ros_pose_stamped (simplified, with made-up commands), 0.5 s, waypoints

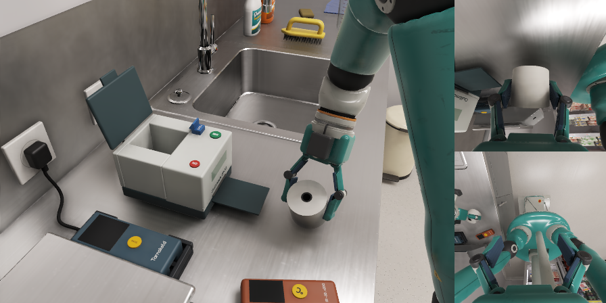R 299 57 377, 0 0 -100, 0 -100 0, 96. L 243 405 53, -45 7 -89, -26 -97 5, 65. Camera -191 384 495, 73 29 -62, 36 -93 0
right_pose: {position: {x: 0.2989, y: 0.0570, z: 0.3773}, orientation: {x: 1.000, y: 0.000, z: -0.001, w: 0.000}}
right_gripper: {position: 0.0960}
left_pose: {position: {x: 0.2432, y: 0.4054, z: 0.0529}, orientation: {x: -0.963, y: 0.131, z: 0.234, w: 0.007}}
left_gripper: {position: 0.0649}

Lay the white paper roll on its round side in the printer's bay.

right_pose: {position: {x: 0.2981, y: 0.0570, z: 0.3776}, orientation: {x: 1.000, y: 0.000, z: 0.000, w: 0.000}}
left_pose: {position: {x: 0.2422, y: 0.4053, z: 0.0607}, orientation: {x: -0.983, y: 0.173, z: 0.059, w: -0.026}}
left_gripper: {position: 0.0546}
